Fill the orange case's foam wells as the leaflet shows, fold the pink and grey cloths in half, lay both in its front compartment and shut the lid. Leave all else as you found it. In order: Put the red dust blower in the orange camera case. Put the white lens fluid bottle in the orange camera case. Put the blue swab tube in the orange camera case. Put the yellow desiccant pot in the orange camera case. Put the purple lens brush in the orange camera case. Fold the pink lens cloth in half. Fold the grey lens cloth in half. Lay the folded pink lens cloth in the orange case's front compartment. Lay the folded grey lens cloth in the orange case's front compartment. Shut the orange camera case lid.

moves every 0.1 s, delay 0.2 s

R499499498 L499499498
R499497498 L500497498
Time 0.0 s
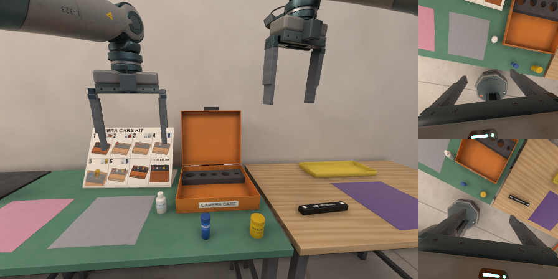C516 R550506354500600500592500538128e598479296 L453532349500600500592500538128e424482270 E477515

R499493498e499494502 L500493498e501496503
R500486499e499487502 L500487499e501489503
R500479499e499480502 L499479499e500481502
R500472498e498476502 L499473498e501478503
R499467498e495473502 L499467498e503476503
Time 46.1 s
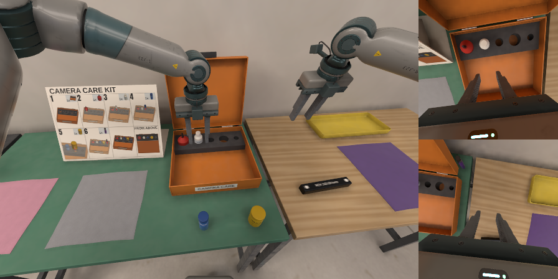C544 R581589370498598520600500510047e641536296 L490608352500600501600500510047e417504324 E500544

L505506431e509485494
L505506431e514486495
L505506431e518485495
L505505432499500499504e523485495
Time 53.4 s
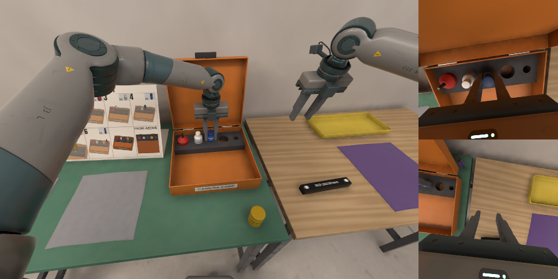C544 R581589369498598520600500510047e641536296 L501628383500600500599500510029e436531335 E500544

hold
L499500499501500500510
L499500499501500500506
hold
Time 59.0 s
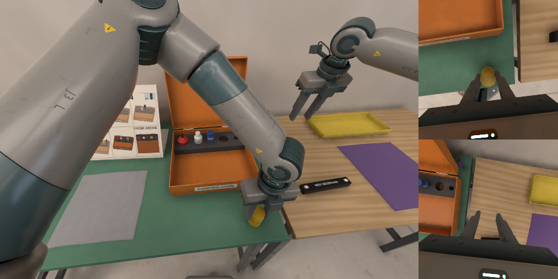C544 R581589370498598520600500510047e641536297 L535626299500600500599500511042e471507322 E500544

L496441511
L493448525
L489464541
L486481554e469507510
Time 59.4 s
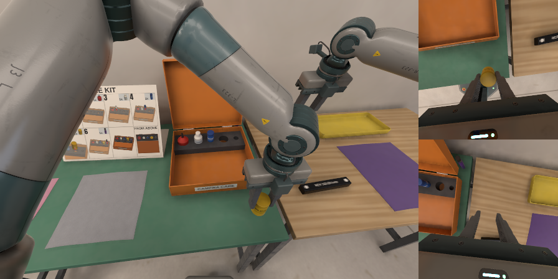C544 R581589370498598520600500510047e641536297 L534607303501600500599499510042e462498320 E500544

L484493560
L484497563
L484497562
L484497563
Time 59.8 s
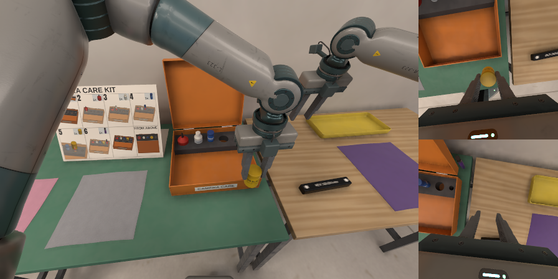C544 R581589370498598520600500510047e641536297 L530602322500600499599500511042e451501324 E500544

L484498563e487518510
L483499563e491517509
L484498562
L484498562
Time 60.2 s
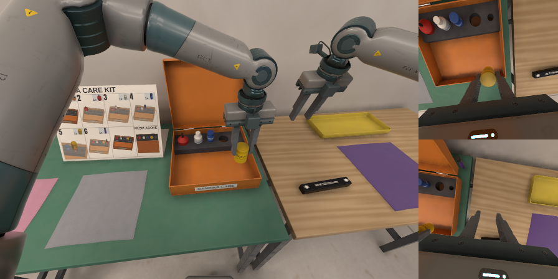C544 R581589370498598520600500510047e641536297 L525602345500600499599500510042e445508328 E500544

L484498563
L484499563
L484503561
L485511556e516527508
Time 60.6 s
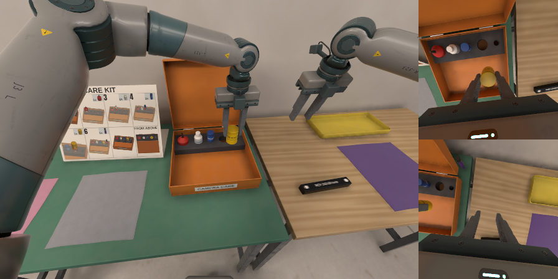C544 R581589370498598520600500510047e641536296 L519601367501600499599500511042e444515331 E500544

L489525541
L494537525
L498540509
L499534502
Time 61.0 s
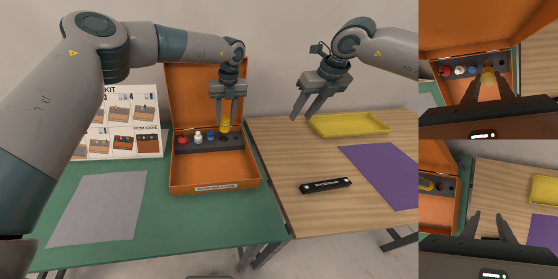C544 R581589369498598520600500510047e641536296 L515609383500600499599500511042e448525333 E500544

L500520499
hold
hold
hold
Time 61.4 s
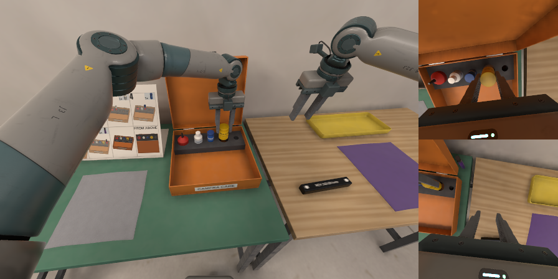C544 R581589369498598520600500510047e641536296 L515618384500600500599500511042e448530334 E500544

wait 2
L499505500
L500512500
L500518500
L500520499
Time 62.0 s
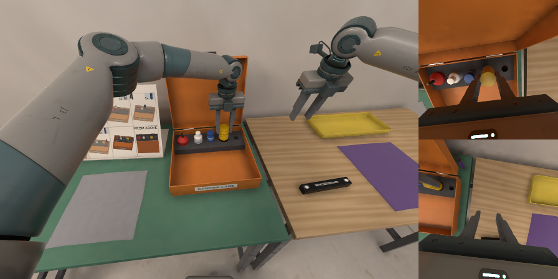C544 R581589369498598520600500510047e641536296 L516620384500600500599500511042e449531335 E500544

L499519499
L499517499
L499511498
hold
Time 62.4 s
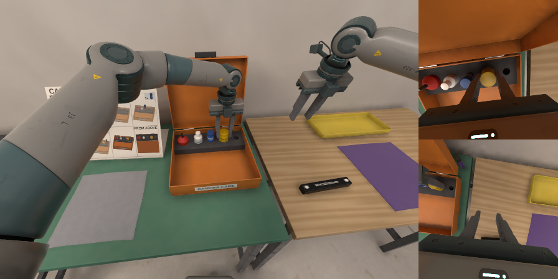C544 R581589369498598520600500510047e641536296 L516627384500600500599500511042e449536335 E500544

hold
L499500499500500500510
L499500499500500500506
hold
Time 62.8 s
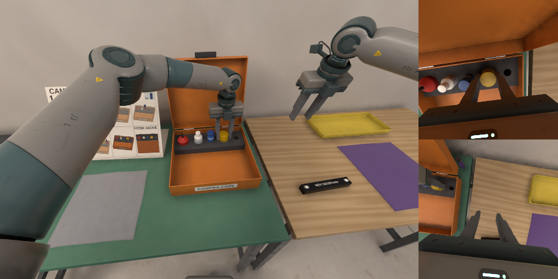C544 R581589369498598520600500510047e641536296 L516628384500600500599500511043e449536336 E500544

hold
L499496499
L499485499
L499472499
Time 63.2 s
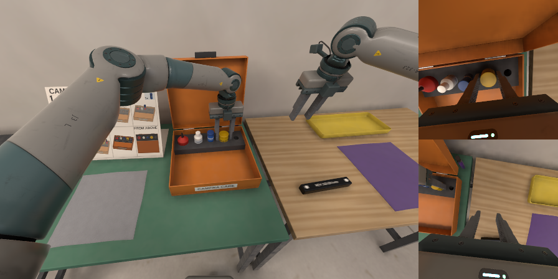C544 R581589369498598520600500510047e641536296 L516628384500600500599500511048e449536336 E500544

L499456499e501475495
L498445499501500500504
L496438502504500501500
L493436504507500501509
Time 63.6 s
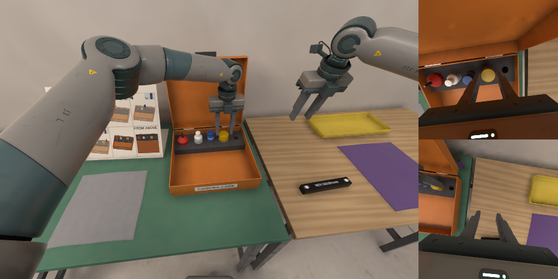C544 R581589369498598520600500510047e641536296 L516616384500600500599500511052e449528334 E500544

L488436508511500501500
L485437512515500501509
L483438514517500502500
L483437514518500502508e486457481
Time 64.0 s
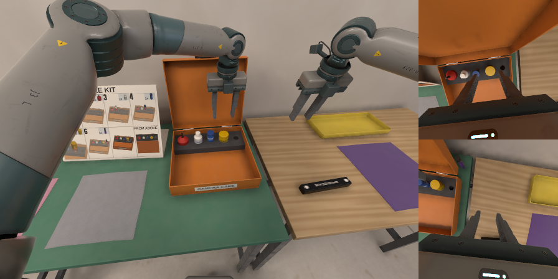C544 R581589369498598520600500510047e641536296 L513594387499599512599500510070e444514330 E500544

L483437513518500502500e488457479
L482436514519500502509
L482437514518500502500
L482436514518500502509
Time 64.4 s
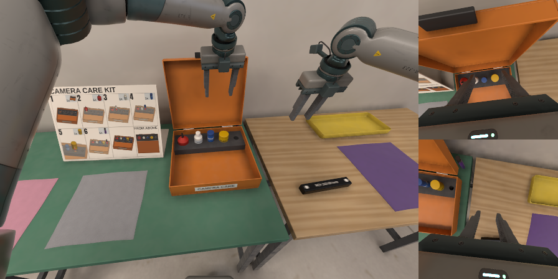C544 R581589370498598520600500510047e641536296 L507572393497594534599500510087e438498323 E500544

L482436514518500502500
L483437514519500502508
L482444519518500502500e493477481
L483455524517500502500
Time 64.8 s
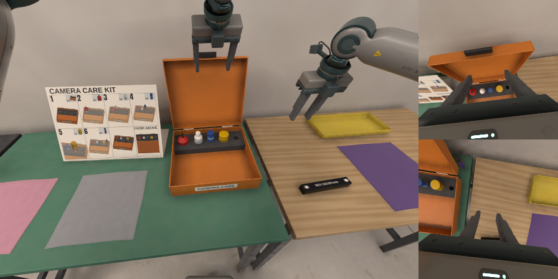C544 R581589370498598520600500510047e641536296 L501550398495584554599500510104e433486315 E500544

L486478525512500502500
L492498522
L496507513
L498505506
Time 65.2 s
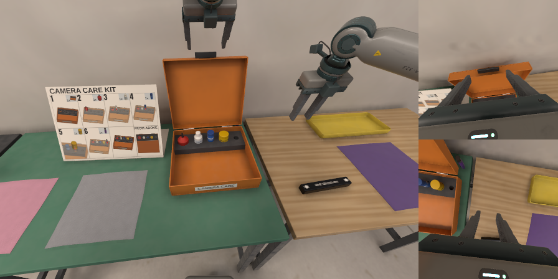C544 R581589370498598520600500510047e641536297 L497540407493575566599500510104e432483312 E500544

hold
hold
hold
L499505504500500499497
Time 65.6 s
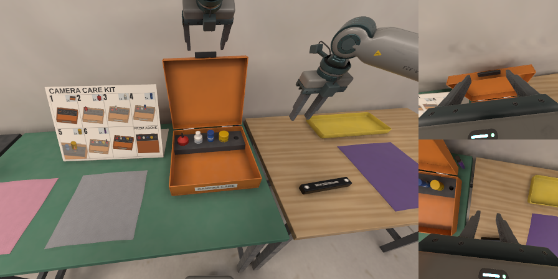C544 R581589370498598520600500510047e641536296 L496541408493574566599500510104e432484313 E500544

L498511511
L498516516
L498517517501500500497
L499516515
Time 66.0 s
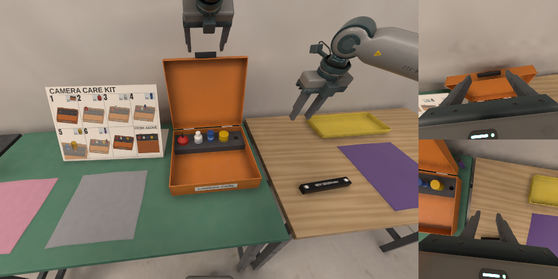C544 R581589370498598520600500510047e641536297 L496544412493575566599500510101e433486315 E500544

L498512513
L498507508500500500500
L498503503
hold
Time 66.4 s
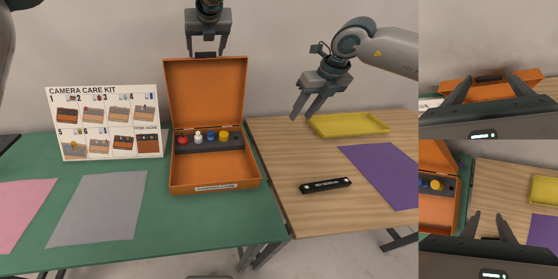C544 R581589370498598520600500510047e641536296 L496549417493574567599500510098e434490318 E500544

L499499498500500500497
hold
hold
hold
hold
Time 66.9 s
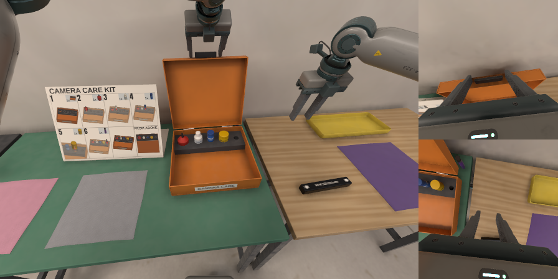C544 R581589370498598520600500510047e641536296 L496550417493574566599500510098e434491318 E500544

L498499499500500500497
hold
L498499499500500500497
hold
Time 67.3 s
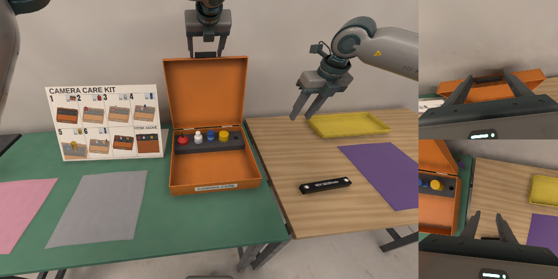C544 R581589370498598520600500510047e641536296 L496550417493574566599500510092e434491318 E500544

L499499499501500500497
hold
L499499498500500500497
hold
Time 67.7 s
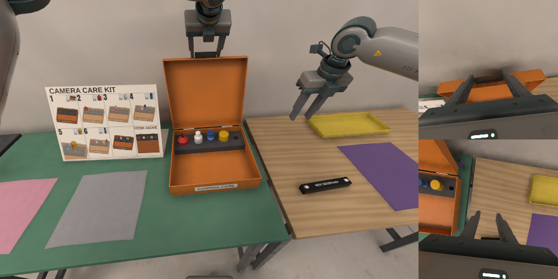C544 R581589370498598520600500510047e641536296 L496550417493574567599500510086e434491318 E500544

L499499499500500500497
L499499499
L499499499500500500497
hold
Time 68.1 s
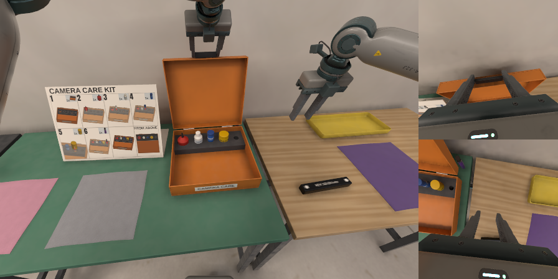C544 R581589370498598520600500510047e641536296 L496550417493574567599500510080e434491318 E500544

hold
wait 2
L500497486
L501496471
L503495454499500500500
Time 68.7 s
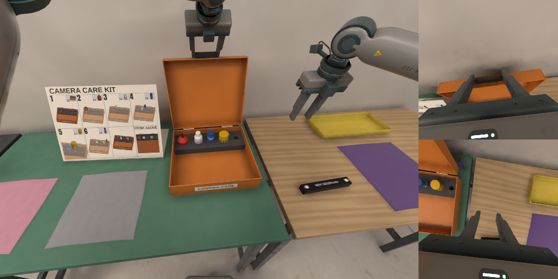C544 R581589370498598520600500510047e641536296 L496549416493574567599500510080e434490318 E500544

L504496443498500500500e490477482
L505500436497500500500e491477480
L506505434496500500500e493479481
L506510434495501500500e494483483
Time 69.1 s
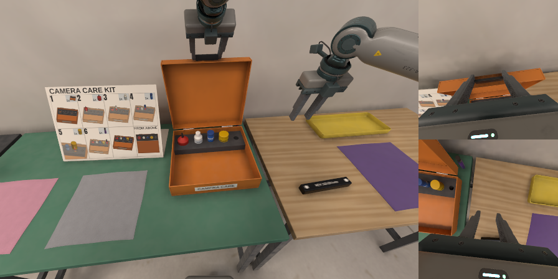C544 R581589370498598520600500510047e641536297 L498548399493574567599500511080e430482311 E500544

L505515436495500500500e496485485
L505519438e499487488
L505523439496500500500e502490490
L505528441496501500500e505492492
